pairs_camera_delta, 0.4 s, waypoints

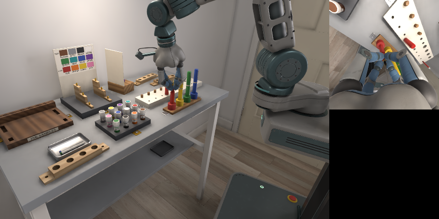R 30 -92 788, 14 76 63, 66 -55 51, 6, tips 0 -13 156, 13 0 156, 0 13 157, -12 0 157. Base. Camera 408, 4 -88 -48

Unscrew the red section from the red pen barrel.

position x=+0 y=-1 z=-1 rotation rx=-7.0 ry=-37.4 rz=-31.3 grip=-6 thumb thumb_x=+0 thumb_y=+13 thumb_z=-8 index index_x=-21 index_y=+0 index_z=-13 middle middle_x=+0 middle_y=-23 middle_z=-15 ring ring_x=+23 ring_y=+0 ring_z=-15 | base forward=+0 left=+0 turn_left=+0.0
